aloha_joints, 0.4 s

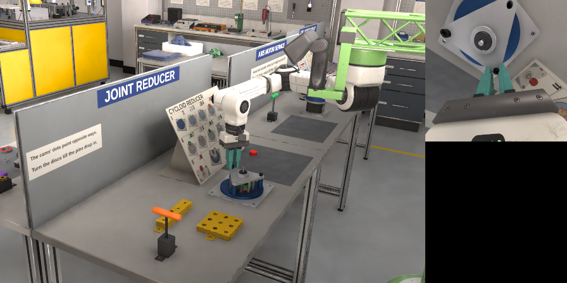R joints 52 85 -99 114 -98 84 -68, 710 38 931, 0 0 -100, 75 66 0, 17. Torso joints 431. Base. Camera 364 1418 1570, 27 -89 -36, -95 -31 4
[0.903, 1.483, -1.723, 1.997, -1.716, 1.470, -1.190, 0.18, 0.431, 0.000, 0.000, 0.000]

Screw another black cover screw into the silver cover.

[0.893, 1.533, -1.763, 1.995, -1.687, 1.411, -2.176, 0.18, 0.431, 0.000, 0.000, 0.000]
